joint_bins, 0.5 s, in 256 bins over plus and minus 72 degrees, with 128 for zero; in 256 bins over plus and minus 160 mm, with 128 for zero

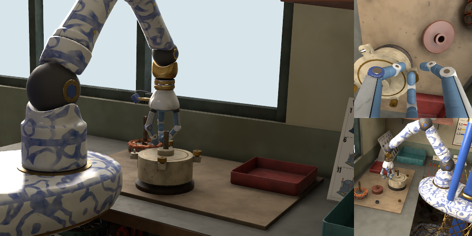R joints -19 31 4 106 -3 43 22, 477 175 122, 0 0 -100, 100 5 0, 22, tips 0 -26 146, 22 13 146, -5 -2 136. Torso joints 557. Base. Camera -407 -1038 473, 60 78 -19, 80 -60 3

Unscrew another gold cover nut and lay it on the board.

130 129 128 127 128 129 126 96 128 128 128 128 128 128 112 137 130 128 128 128 128
